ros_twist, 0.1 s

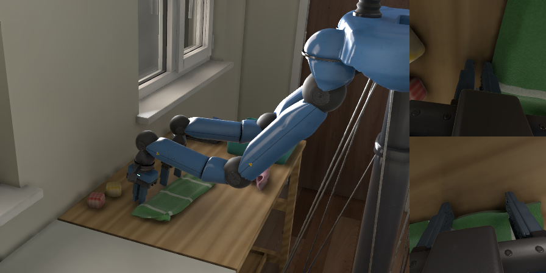R 633 50 24, 17 -2 -99, -12 -99 0, 78. L 649 242 25, 16 -1 -99, -99 5 -16, 14. Base. Camera -154 1469 875, 39 -84 -39, -90 -43 4

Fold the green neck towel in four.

right_twist: {linear: {x: 0.009, y: 0.003, z: 0.067}, angular: {x: 0.00, y: 0.00, z: 0.00}}
right_gripper: {position: 0.070}
left_twist: {linear: {x: 0.012, y: 0.013, z: 0.065}, angular: {x: 0.00, y: 0.00, z: 0.00}}
left_gripper: {position: 0.025}
cmd_vel: {linear: {x: 0.000, y: 0.000}, angular: {z: 0.00}}
